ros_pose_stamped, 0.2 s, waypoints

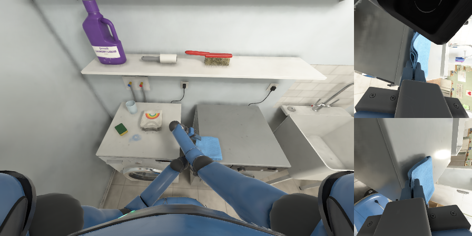R 539 -159 46, -6 -79 -62, -5 -61 79, 9. L 432 -151 44, 54 -69 -48, -4 -60 80, 8. Base. Camera 108 0 813, 63 0 -77, 0 -100 0
right_pose: {position: {x: 0.5390, y: -0.1595, z: 0.0459}, orientation: {x: 0.898, y: -0.034, z: -0.016, w: 0.438}}
right_gripper: {position: 0.0088}
left_pose: {position: {x: 0.4324, y: -0.1515, z: 0.0438}, orientation: {x: 0.854, y: 0.110, z: 0.262, w: 0.435}}
left_gripper: {position: 0.0085}
base: {forward: 0.0000, left: 0.0000, turn_left: 0.000}

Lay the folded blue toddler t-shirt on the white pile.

right_pose: {position: {x: 0.5391, y: -0.1595, z: 0.0675}, orientation: {x: 0.898, y: -0.034, z: -0.017, w: 0.439}}
right_gripper: {position: 0.0066}
left_pose: {position: {x: 0.4315, y: -0.1515, z: 0.0665}, orientation: {x: 0.855, y: 0.110, z: 0.262, w: 0.434}}
left_gripper: {position: 0.0068}
base: {forward: -0.0001, left: 0.0000, turn_left: 0.000}
